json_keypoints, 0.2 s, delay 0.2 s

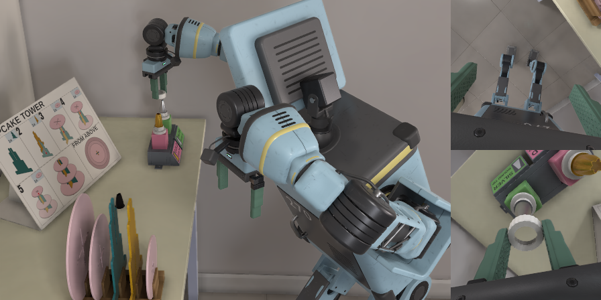R 128 -769 191, 0 1 -100, 87 49 0, 38. L 363 47 345, 0 0 -100, 0 -100 0, 110. Base. Camera 969 937 1096, -47 -72 -51, -84 54 0
{"right": {"points": [128.2, -769.7, 310.8, 102.6, -783.0, 190.8, 153.1, -754.4, 190.9]}, "left": {"points": [362.6, 47.3, 464.6, 362.7, -17.9, 344.7, 362.6, 112.1, 344.5]}, "base": [0.0, 0.0, 0.000]}

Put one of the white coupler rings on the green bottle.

{"right": {"points": [123.6, -768.3, 310.7, 99.6, -780.1, 190.6, 146.6, -753.1, 190.8]}, "left": {"points": [362.7, 47.1, 464.9, 362.8, -18.0, 344.9, 362.7, 112.0, 344.8]}}
